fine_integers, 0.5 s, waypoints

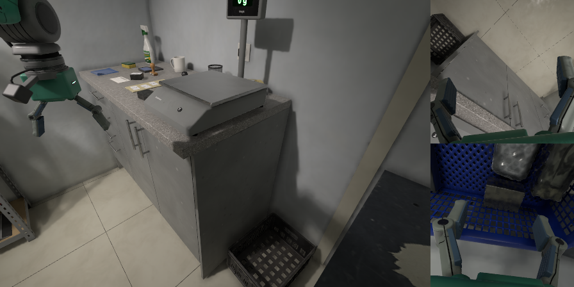R 79 -901 85, 12 -12 -99, 73 69 0, 84. L 579 209 277, 0 0 -100, 0 100 0, 116. Base. Head -12 33. Camera 128 -23 501, 82 -17 -55, -21 -98 0
7893,-90089,8478,11823,27391,-1026,8396,57907,20855,27710,2,-31399,-25,11600,0,0,0,-2081,5759

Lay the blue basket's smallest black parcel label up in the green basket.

8554,-90893,2111,11910,27289,-993,8400,57887,20827,27732,2,-31398,-21,11600,-5,17,-1,-2078,5759
